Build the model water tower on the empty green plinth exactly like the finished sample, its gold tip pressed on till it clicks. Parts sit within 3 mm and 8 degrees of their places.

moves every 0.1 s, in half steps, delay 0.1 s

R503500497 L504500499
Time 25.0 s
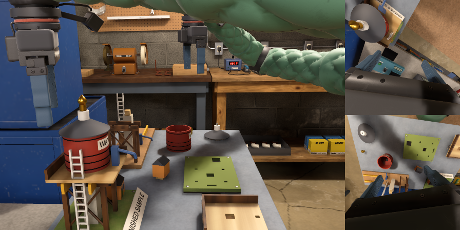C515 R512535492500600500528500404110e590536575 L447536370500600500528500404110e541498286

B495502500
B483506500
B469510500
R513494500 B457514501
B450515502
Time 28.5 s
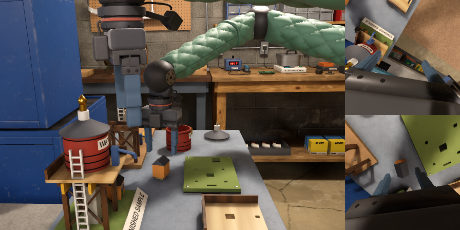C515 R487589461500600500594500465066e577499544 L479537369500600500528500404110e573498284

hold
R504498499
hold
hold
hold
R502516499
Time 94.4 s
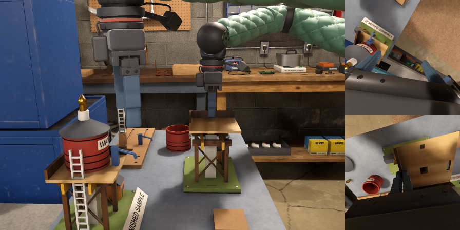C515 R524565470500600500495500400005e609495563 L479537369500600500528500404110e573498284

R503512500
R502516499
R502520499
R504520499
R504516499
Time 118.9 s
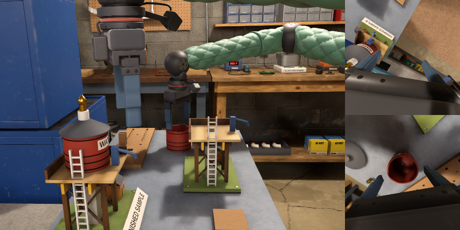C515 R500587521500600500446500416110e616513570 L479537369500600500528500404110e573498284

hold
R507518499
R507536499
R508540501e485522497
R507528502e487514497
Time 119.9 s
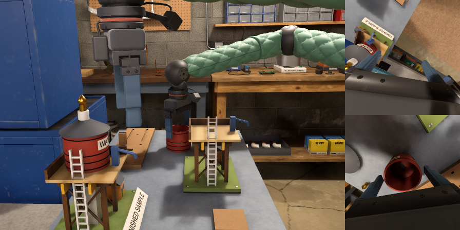C515 R500594520500600500446500416110e615516570 L479537369500600500528500404110e573498284

R508500501
hold
hold
hold
R508500501500500500494
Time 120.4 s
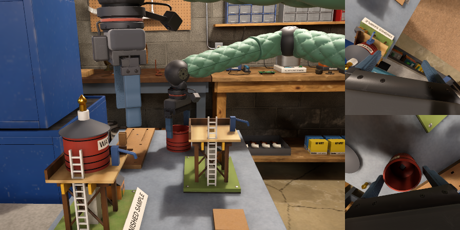C515 R500594520500600500446500416104e615517570 L479537369500600500528500404110e573498284

hold
R507498502500500500494
hold
R508498501500500500494
hold
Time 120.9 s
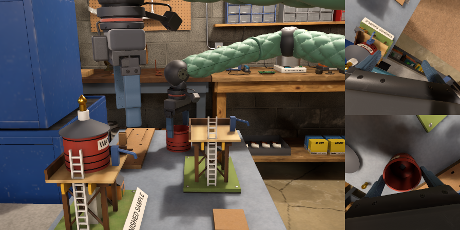C515 R500594520501600500446500416089e615517570 L479537369500600500528500404110e573498284

R508498501501500502494
hold
hold
hold
R511478494
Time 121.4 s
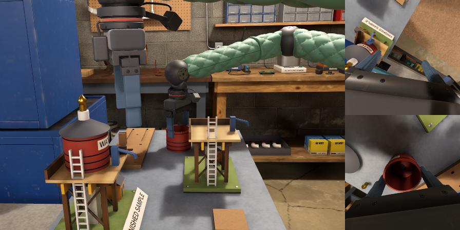C515 R500594520500600500446500416088e615517570 L479537369500600500528500404110e573498284

R514452483
R521428462500502500500
R525416446500504500500e492478494
R525412436498504501500e485470489
R525414436498504501500e484452484
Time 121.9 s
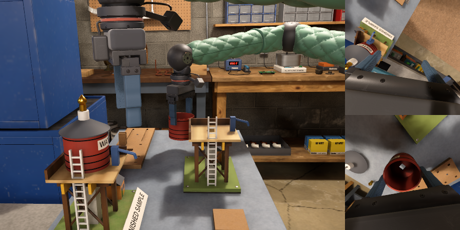C515 R504576509500600500444500417088e615511569 L479537369500600500528500404110e573498284

R526410434500504500500
R528410433499504498500
R528410433
R528416433500504500500
R529426425500504500500
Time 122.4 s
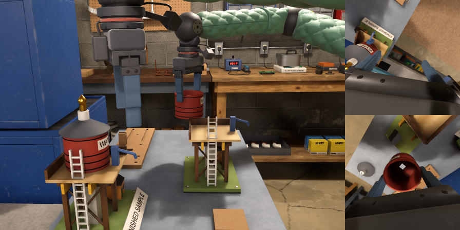C515 R510553491500600500441500419088e614493564 L479537369500600500528500404110e573498284

R531444418500504500500
R535474407498506501500
R538500399498506501500
R537518397499506498500
R533528405499506498500
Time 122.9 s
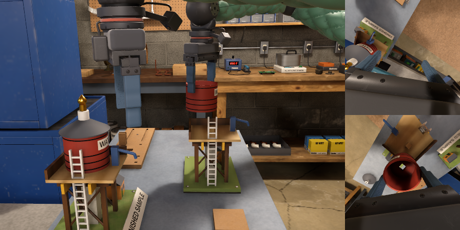C515 R518547466500600500437500422088e608475554 L479537369500600500528500404110e573498284

R527534432
R515534462498502501500
R509524485
hold
hold
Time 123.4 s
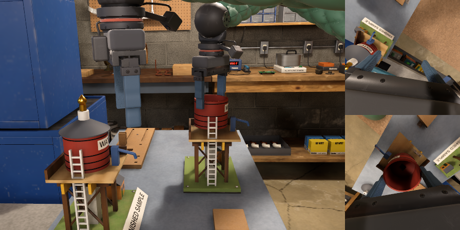C515 R522554456500600500436500424088e604471549 L479537369500600500528500404110e573498285

hold
R503506497
R503516497
R503520500
R503520500
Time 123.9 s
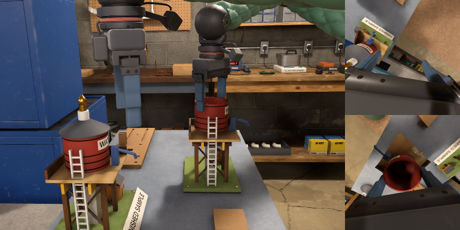C515 R522556455500600500436500424088e603471549 L479537369500600500528500404110e573498285

hold
R504504499
hold
hold
hold
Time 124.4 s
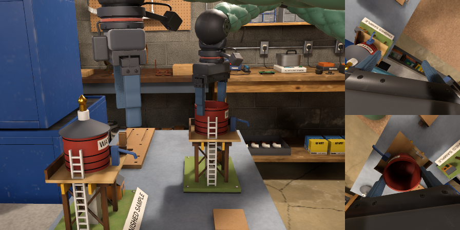C515 R522558456500600500436500424088e602472549 L479537369500600500528500404110e573498284

hold
hold
R502500499500500500522
hold
hold
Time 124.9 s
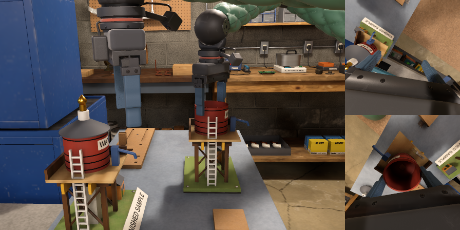C515 R522558456500600500436500424091e602472549 L479537369500600500528500404110e573498285

hold
hold
hold
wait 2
R504474499
R505448503
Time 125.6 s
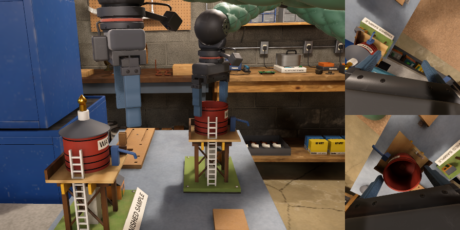C515 R522556456500600500436500424110e603471549 L479537369500600500528500404110e573498285

R508430522500498500500e519502510
R511430545500494500460e530520527
R515460575500492500460e539552548
R519494596500488500460e542584561
R518516591500488500460e533596556
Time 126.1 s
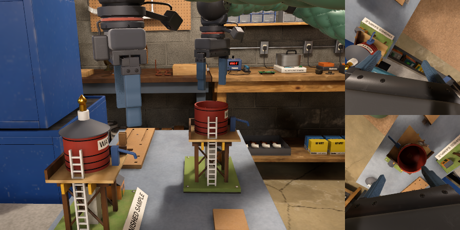C515 R525543471500600499440499420076e615484561 L479537369500600500528500404110e573498285

R515520575503492500470
R515518565503492500500
R516520554
R514524545502494499500e515554519
R512526540e519508508
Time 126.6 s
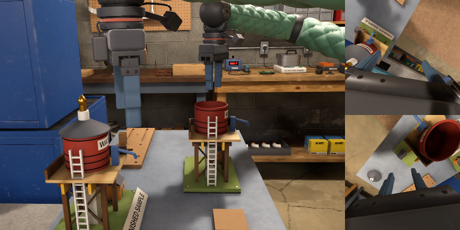C515 R527549487500600499446499416046e622508571 L479537369500600500528500404110e573498284

R512524540503496500500e528472503
R512524540503494500500e534454501
R515536553501492502500e540456498
R516552573500492500500e551462502
R518560588500490500500
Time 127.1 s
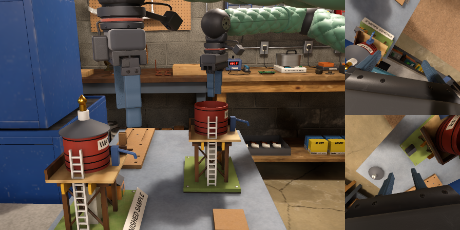C515 R530558501500600500451500413046e636495571 L479537369500600500528500404110e573498284

R519564593500488500500
R520564590500488500500
R518560588501490502500
R517560587501490502500
R520562590502490499500
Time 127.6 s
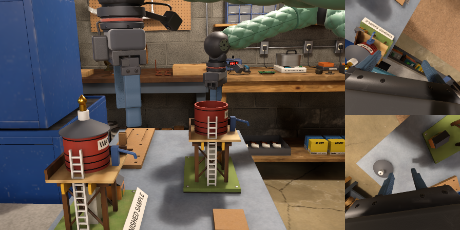C515 R535575526500600499461499408046e649487571 L479537369500600500528500404110e573498284

R518564591502490499500
R518560588501488502500
R516550573501490502500
R512536552501494502500
R507520528
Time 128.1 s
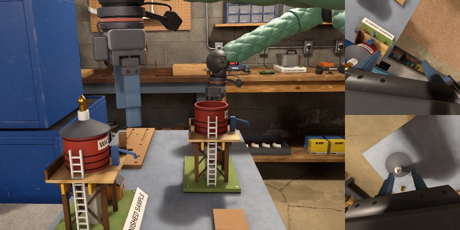C515 R538590547500600499469499405046e654486571 L479537369500600500528500404110e573498284

R505506509
hold
hold
R502520499
R502540499
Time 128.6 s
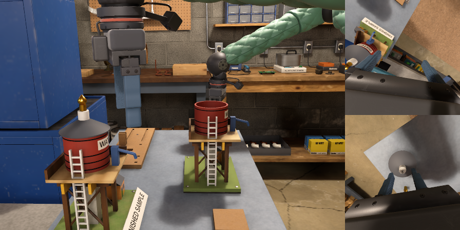C515 R539592548500600500469499405046e653486571 L479537369500600500528500404110e573498284

R502542499
R502532499
R502518499
hold
R504498499
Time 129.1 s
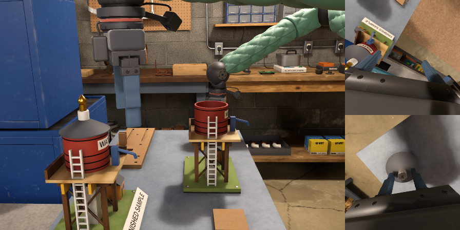C515 R538599548500600500469499405046e651488571 L479537369500600500528500404110e573498284

R504498499500498500460
R502500499500498500460
R502500499500500500460
R502500499500500500466
hold
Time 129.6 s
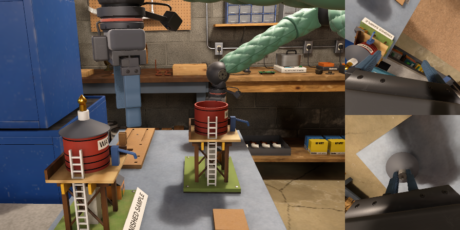C515 R538599548500600499470499405021e651488571 L479537369500600500528500404110e573498284

hold
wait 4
R502480490
R499458477
R493440451500496500500
R490432428500494500500
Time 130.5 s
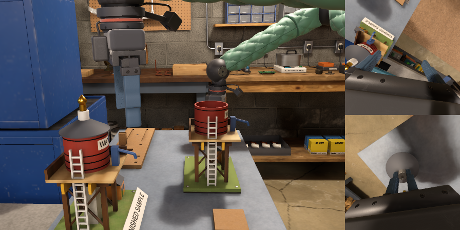C515 R538593545500600500470499405021e652487571 L479537369500600500528500404110e573498284

R487428415500494500500
R487428415500494500500
R487428418500492500500
R488428416500492500500
R489428414500494500500
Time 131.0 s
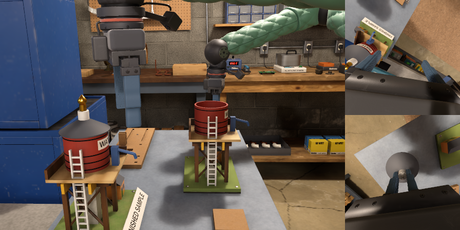C515 R534574523500600500477500403021e647489571 L479537369500600500528500404110e573498285

R488430416498494501500
R488430416498492501500
R488430416500492500500
R490440428500494500500
R492448437499496498500e420592504
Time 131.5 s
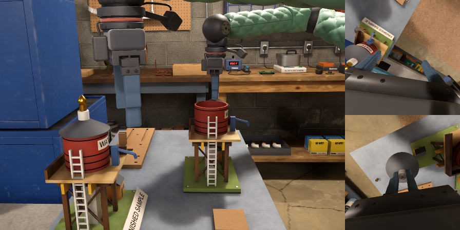C515 R530555501500600500483500401021e633501572 L479537369500600500528500404110e573498285

R494452445499496498500e416600499
R497464458500496500500e437564495
R500476474e461514491
R501478476e476470486
R501480473498498501500e488434482
